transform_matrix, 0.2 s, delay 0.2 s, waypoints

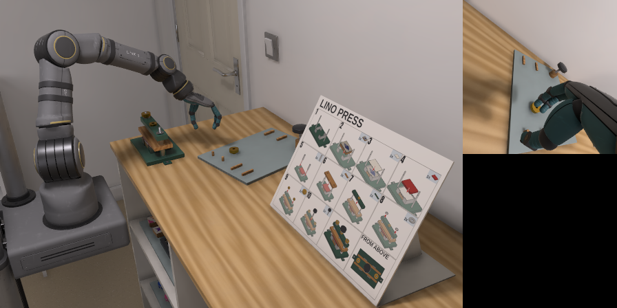R 495 156 1044, -1 0 -100, 92 -40 -1, 42, tips 12 12 104, 20 67 105, 5 67 105. Base. Camera -3 -1245 1652, 34 83 -43, 91 -41 -7
matrix: 0.402 0.916 -0.009 0.495 0.916 -0.402 0.000 0.156 -0.004 -0.008 -1.000 1.044; gripper: 0.042; thumb: 0.012 0.012 0.104; index: 0.020 0.067 0.105; middle: 0.005 0.067 0.105
base: 0.000 0.000 0.000

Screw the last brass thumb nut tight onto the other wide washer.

matrix: 0.276 0.961 -0.002 0.563 0.961 -0.276 0.002 0.098 0.001 -0.002 -1.000 1.002; gripper: 0.043
base: 0.000 0.000 -0.001
